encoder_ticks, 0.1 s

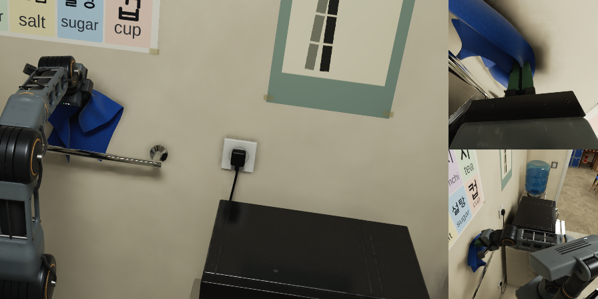R joints -50 -19 106 -8 34 -81, 348 318 1319, 61 60 -52, 37 37 85, 2. Torso joints 495. Camera -411 -1081 1874, 62 68 -39, 77 -63 11
1482,1835,3257,1958,2440,1124,2,495

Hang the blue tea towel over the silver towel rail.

1480,1809,3324,1955,2428,1130,0,495
